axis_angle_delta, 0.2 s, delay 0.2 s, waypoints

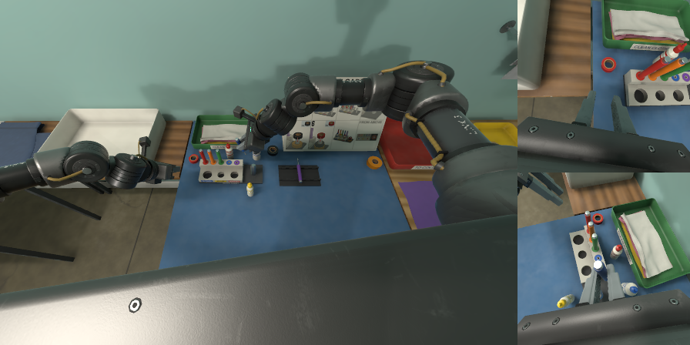R 548 -10 178, 30 51 -81, 95 -25 19, 13. L 533 250 106, 53 -21 -82, -35 -94 1, 28. Camera 117 -10 702, 51 -7 -86, -14 -99 0

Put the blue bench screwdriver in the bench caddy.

right position: 0.7 2.0 -0.2; rotation: 0.70 0.33 -0.64 9.4; gripper: 0.0
left position: 0.0 0.0 0.0
